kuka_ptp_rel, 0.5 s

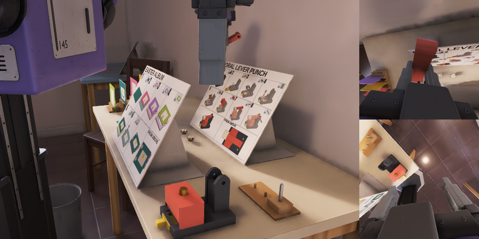R joints 152 48 36 113 -29 -92 69, 450 -250 1134, 0 0 -100, 0 -100 0, 94. L joints 160 16 -32 98 -5 -52 0, 445 567 1124, 7 29 -96, 19 -94 -27, 28. Torso joints 818. Base. Camera 470 -656 1190, -15 94 -30, 99 16 -1

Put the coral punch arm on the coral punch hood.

L: PTP_REL {A1 3.98, A2 -4.80, A3 10.87, A4 8.73, A5 12.98, A6 5.01, A7 13.64}
L: GRIP(18.3)
